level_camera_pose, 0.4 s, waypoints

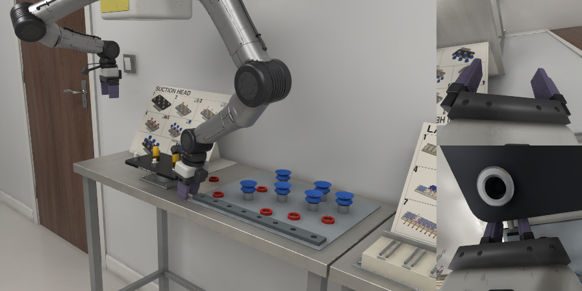R -88 477 1223, -18 97 16, 68 0 73, 28. L -437 258 1745, 0 100 0, -50 0 86, 94. Base. Camera 489, 0 26 97, 100 -1 0
R478619556482597516568500573028 L391564686500600500450500586094 B500500500

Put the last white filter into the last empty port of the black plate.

R478619556483597516568500573000
